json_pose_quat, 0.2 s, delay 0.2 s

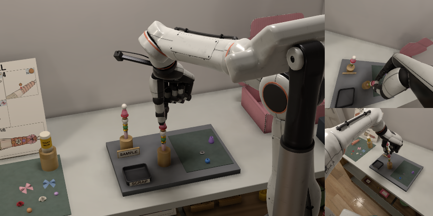R 576 -30 189, -9 13 -99, 61 -78 -16, 2, tips 20 47 176, 23 78 178, 9 63 89, -14 60 80, -31 59 72. Camera -509 717 1016, 70 -48 -52, -58 -82 -3
{"arm": {"position": [0.576, -0.030, 0.189], "rotation": [0.077, -0.943, -0.322, 0.021], "gripper": 0.002, "thumb": [0.020, 0.047, 0.176], "index": [0.023, 0.078, 0.178], "middle": [0.009, 0.063, 0.089], "ring": [-0.014, 0.060, 0.080], "little": [-0.031, 0.059, 0.072]}}

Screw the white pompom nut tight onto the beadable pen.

{"arm": {"position": [0.575, -0.030, 0.189], "rotation": [0.075, -0.996, 0.046, 0.000], "gripper": 0.000, "thumb": [0.025, 0.063, 0.172], "index": [0.025, 0.064, 0.173], "middle": [0.009, 0.064, 0.089], "ring": [-0.015, 0.061, 0.079], "little": [-0.031, 0.060, 0.072]}}
